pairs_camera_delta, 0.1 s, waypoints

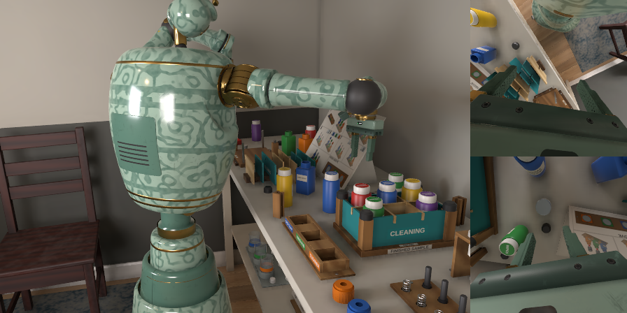R 412 -4 1325, -3 97 22, -54 -20 82, 50. L -35 -190 1453, 4 96 27, -82 -12 56, 110. Base. Camera 1325, -4 -96 -27

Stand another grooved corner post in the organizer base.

R: position x=+55 y=+10 z=-56 rotation rx=-3.9 ry=-34.1 rz=-7.6 | L: position x=+0 y=+0 z=+0 | base forward=+0 left=+0 turn_left=+0.0
